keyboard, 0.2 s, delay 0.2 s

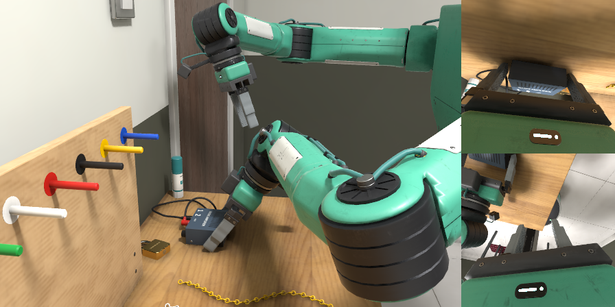R 37 215 908, 33 94 -10, -23 18 96, 50. L -25 391 758, -57 82 10, -17 0 -99, 110. Camera 406, 0 30 95, 100 0 0

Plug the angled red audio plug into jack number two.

L> d7 r15 s1
